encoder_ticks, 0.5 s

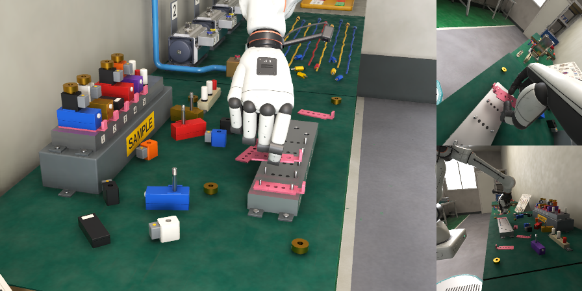R joints -13 16 106 22 76 -132, 501 249 75, -1 3 -100, -20 98 3, 11, tips 25 43 155, 25 87 157, 9 64 89, -14 61 79, -31 59 72. Torso joints 396. Base. Camera 350 1157 517, 24 -88 -41, -96 -27 2
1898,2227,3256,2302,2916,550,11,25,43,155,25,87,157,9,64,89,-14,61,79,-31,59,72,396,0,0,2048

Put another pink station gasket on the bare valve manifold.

1998,2169,3362,2332,2863,550,0,25,54,151,27,75,152,9,64,90,-14,61,79,-30,59,72,396,0,0,2048
